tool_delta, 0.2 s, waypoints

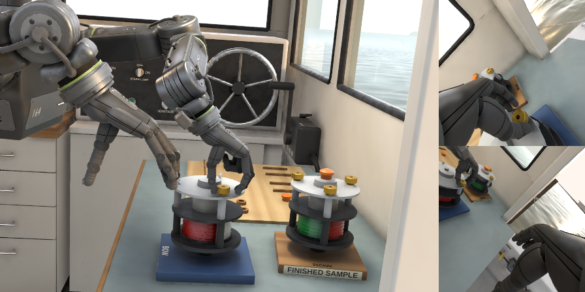R -99 199 641, 0 100 1, 97 0 23, 81, tips 13 -10 103, 18 89 104, 3 90 105, -11 90 102, -24 88 86. L 36 293 932, -1 100 0, -100 -1 -5, 30, tips 20 -15 105, 20 -58 105, 5 -58 105, -8 -33 56, -18 -32 50. Base. Camera 467, 2 23 97, 100 -7 0

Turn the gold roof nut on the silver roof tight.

R503502499500500500500 L504525500500500500494t492493499i500500500m500500500r500500500l500500500 B500500501
